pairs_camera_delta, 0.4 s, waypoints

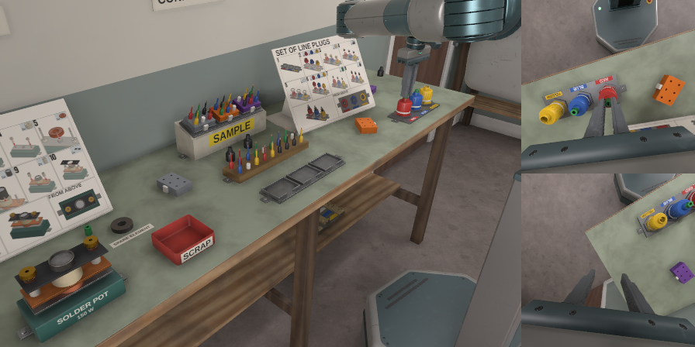R 779 -545 1785, 0 86 52, -99 7 -12, 62. L 533 -295 1566, 0 86 52, -80 31 -52, 14. Base. Camera 651, 0 -86 -52

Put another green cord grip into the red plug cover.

R: position x=+0 y=+0 z=+0 | L: position x=+0 y=+5 z=+3 rotation rx=+0.1 ry=+0.0 rz=+0.0 grip=-4 | base forward=+0 left=+0 turn_left=+0.0
